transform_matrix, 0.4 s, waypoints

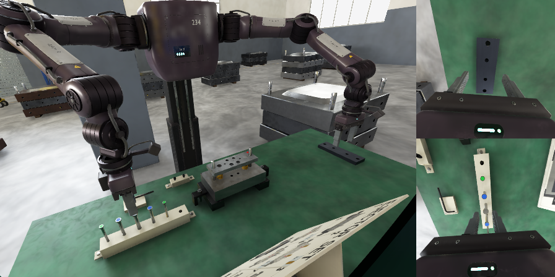R 482 -334 122, 0 0 -100, 100 0 0, 30. L 496 515 66, 0 0 -100, -5 -100 0, 78. Base. Camera 901 -290 481, -82 36 -45, 44 90 -7
right matrix: 0.001 1.000 -0.002 0.482 1.000 -0.001 0.000 -0.334 0.000 -0.002 -1.000 0.122; gripper: 0.030
left matrix: 0.999 -0.053 0.000 0.496 -0.053 -0.999 0.000 0.515 0.000 0.000 -1.000 0.066; gripper: 0.078
base: 0.000 0.000 0.000

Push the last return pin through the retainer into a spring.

right matrix: 0.000 1.000 -0.002 0.482 1.000 0.000 -0.001 -0.334 -0.001 -0.002 -1.000 0.100
base: 0.000 0.000 0.001
